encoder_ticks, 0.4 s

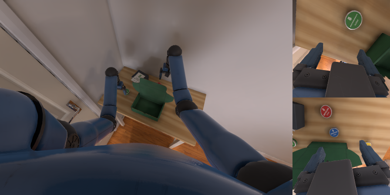R joints -17 41 69 0 -111 17, 629 -43 239, 0 0 -100, 0 -100 0, 94. L joints 13 17 86 0 -104 -13, 525 317 110, 0 0 -100, 0 -100 0, 94. Torso joints 817. Base. Camera 91 12 875, 48 9 -87, 19 -98 0
1850,2519,2836,2048,790,2246,94,2194,2242,3030,2046,870,1902,94,817,0,0,2048

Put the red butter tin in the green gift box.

1849,2518,2840,2048,787,2247,94,2194,2241,3032,2047,869,1901,94,817,51,0,2116
